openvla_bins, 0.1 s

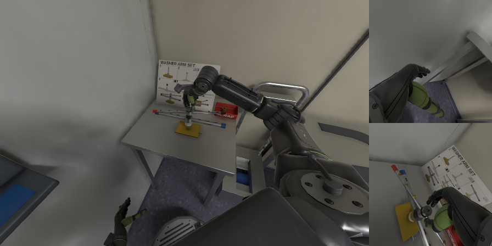R 25 -82 631, 0 71 71, -38 -65 65, 35, tips 11 21 124, 24 71 125, 7 72 125, -10 42 58, -22 41 52. L -244 414 616, 48 -27 84, 88 14 -46, 96, tips 15 12 123, 21 -106 124, 4 -106 125, -13 -107 122, -28 -104 102. Base. Head -24 45. Camera 1415, 0 -70 -71

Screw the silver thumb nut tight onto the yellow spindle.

129 125 125 128 128 128 100 129 131 128 127 126 128 128 125 128 128 128 130 129 127 130 128 128 128 128 128 128 255 128 128 128 128 128 128 128 128 128 128 128 128 128 128 128 128 128 128 128 128
